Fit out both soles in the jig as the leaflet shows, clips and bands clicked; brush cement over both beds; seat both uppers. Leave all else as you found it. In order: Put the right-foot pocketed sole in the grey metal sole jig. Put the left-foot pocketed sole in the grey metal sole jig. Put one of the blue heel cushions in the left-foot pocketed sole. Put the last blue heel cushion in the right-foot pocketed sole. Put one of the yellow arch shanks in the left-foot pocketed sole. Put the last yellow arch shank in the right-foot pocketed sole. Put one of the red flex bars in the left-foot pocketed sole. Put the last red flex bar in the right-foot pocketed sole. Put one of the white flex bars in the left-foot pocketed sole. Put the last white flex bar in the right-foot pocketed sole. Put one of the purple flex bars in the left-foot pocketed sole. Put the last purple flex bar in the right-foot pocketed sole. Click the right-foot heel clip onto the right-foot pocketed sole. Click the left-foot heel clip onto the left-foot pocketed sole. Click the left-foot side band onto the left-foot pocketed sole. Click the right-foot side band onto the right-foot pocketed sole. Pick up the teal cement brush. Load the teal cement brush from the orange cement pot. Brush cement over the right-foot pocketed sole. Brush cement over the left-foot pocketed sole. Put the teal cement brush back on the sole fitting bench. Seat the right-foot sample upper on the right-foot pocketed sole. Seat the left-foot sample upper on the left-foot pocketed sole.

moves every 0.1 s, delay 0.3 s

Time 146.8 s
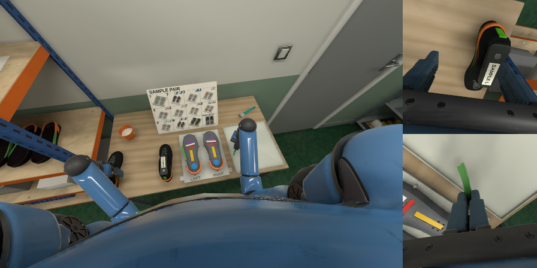C560 R549693339501600500593499463008e552651262 L389680293492599507402494481094e446652236 E490560

R475511506500483501500
R487508504500491501500
hold
hold
hold
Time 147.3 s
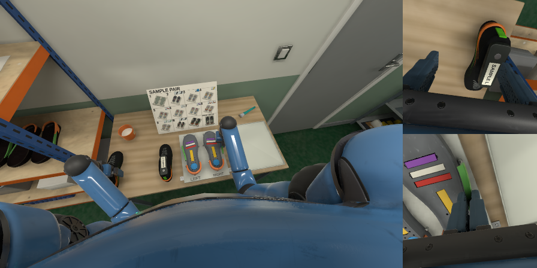C560 R531697344500600500600500504008e550651267 L389680292492599507402494481094e446652236 E490560

hold
hold
R499503500
R500507499499501500500
R500509499
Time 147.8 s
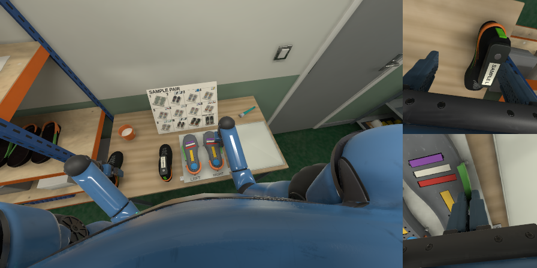C560 R530697344500600500600500504008e549651267 L388680293492599508402494481094e446652236 E490560

R500508500
R500507500
R500507500
R500505500
hold
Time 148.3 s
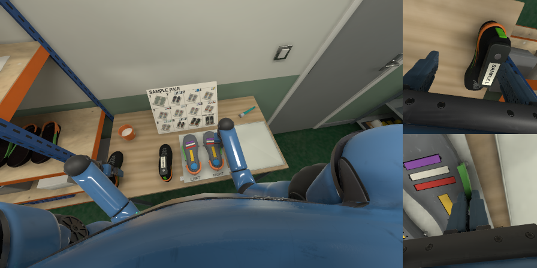C560 R530701344500600499600500503008e549651267 L388680293492599508402494481094e446652236 E490560

R500502499
R500501499499500500500
hold
hold
hold
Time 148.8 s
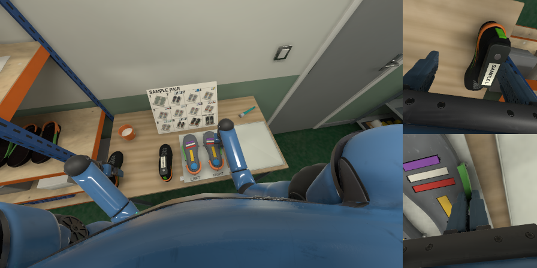C560 R530702344500600499600500503008e550651267 L389680293492599508402494481094e446652236 E490560

R500500499499500500514
R500500499499500500510
hold
hold
R500500500
hold
